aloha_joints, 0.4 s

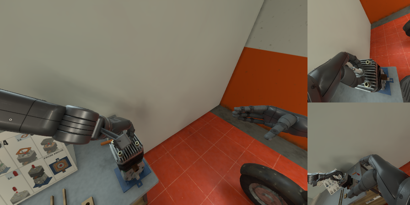R joints 25 127 -62 118 33 60 137, 279 -352 371, 1 98 -18, 100 -2 -6, 96, tips 15 -12 123, 21 106 124, 4 106 125, -13 107 122, -28 104 102. L joints 138 28 -132 135 66 -38 85, 348 52 255, 0 0 -100, -84 54 0, 29, tips 15 -24 125, 24 -69 126, 6 -68 125, -10 -41 66, -22 -39 59. Torso joints 382. Base. Camera 76 -14 638, 79 -12 -61, -15 -99 0
[2.407, 0.493, -2.307, 2.353, 1.154, -0.665, 1.484, 0.30, 0.015, -0.024, 0.125, 0.024, -0.069, 0.126, 0.006, -0.068, 0.125, -0.010, -0.041, 0.066, -0.022, -0.039, 0.059, 0.445, 2.223, -1.078, 2.057, 0.585, 1.051, 2.389, 1.00, 0.015, -0.012, 0.123, 0.021, 0.106, 0.124, 0.004, 0.106, 0.125, -0.013, 0.107, 0.122, -0.028, 0.104, 0.102, 0.382, 0.000, 0.000, 0.000]

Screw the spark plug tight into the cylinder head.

[2.346, 0.203, -2.125, 2.257, 1.455, -1.256, 2.319, 0.30, 0.015, -0.024, 0.125, 0.024, -0.069, 0.126, 0.006, -0.068, 0.125, -0.010, -0.041, 0.066, -0.022, -0.040, 0.059, 0.444, 2.220, -1.078, 2.057, 0.584, 1.048, 2.387, 1.00, 0.015, -0.012, 0.123, 0.021, 0.106, 0.124, 0.004, 0.106, 0.125, -0.013, 0.107, 0.122, -0.028, 0.104, 0.102, 0.383, 0.000, 0.000, 0.000]
